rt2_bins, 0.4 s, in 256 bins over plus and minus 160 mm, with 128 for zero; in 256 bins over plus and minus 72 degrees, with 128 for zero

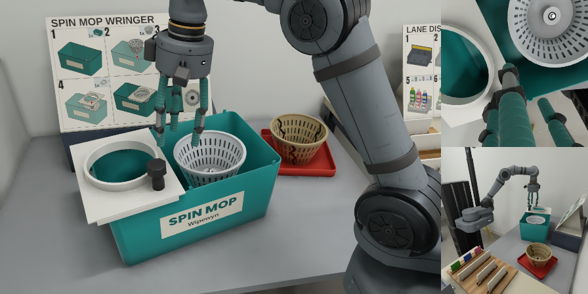R 409 449 283, -6 14 -99, 57 -81 -15, 64. Camera -190 466 691, 79 -14 -59, -16 -99 2

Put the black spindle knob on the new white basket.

0 90 159 125 116 122 169 128
